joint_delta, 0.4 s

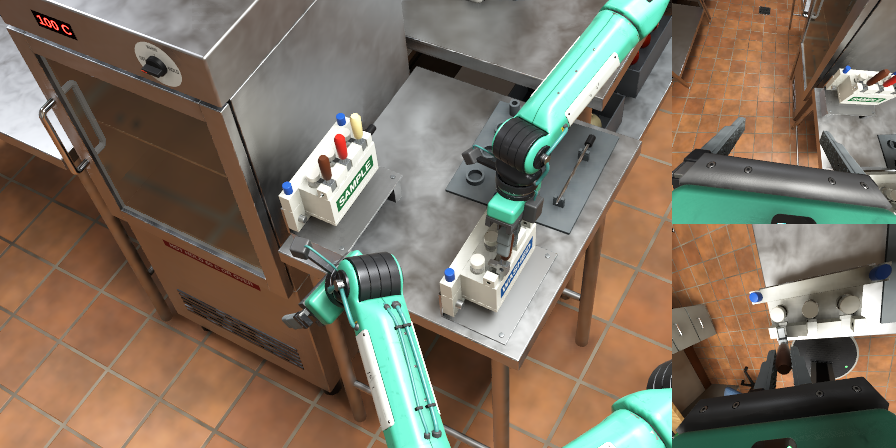R joints 119 6 -107 100 -59 60 -105, 468 133 1051, -4 25 -97, 14 -96 -25, 20. L joints 116 75 -93 110 80 -75 36, 612 443 1166, 64 0 -77, 0 -100 0, 110. Torso joints 601. Camera -56 895 2398, 47 -37 -80, -75 -64 -15

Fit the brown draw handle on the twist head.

R514452491464509555510481 L500499500501499499502500
